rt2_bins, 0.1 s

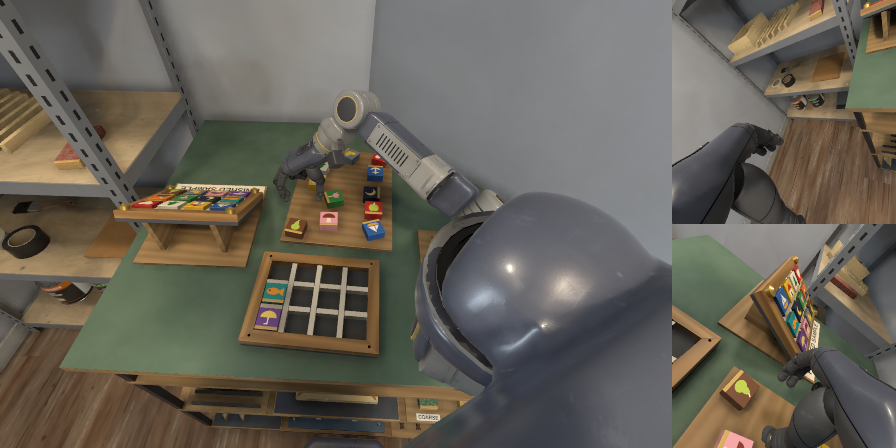R 525 -352 87, -1 1 -100, 75 66 0, 56, tips 15 11 124, 24 82 125, 7 83 125, -10 40 65, -21 39 59. L 373 341 204, 0 0 -100, -100 0 0, 96, tips 15 12 123, 21 -106 124, 4 -106 125, -13 -107 122, -28 -104 102. Base. Head -43 49. Camera 90 -53 590, 48 -45 -76, -68 -73 0

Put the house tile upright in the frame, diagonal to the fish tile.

0 142 109 127 127 126 129 105 128 128 128 128 128 128 128 128 128 128 128 128 128 128 128 128 128 128 128 128 128 0 128 128 128 128 128 128 128 128 128 128 128 128 128 128 128 128 128 128 128 128
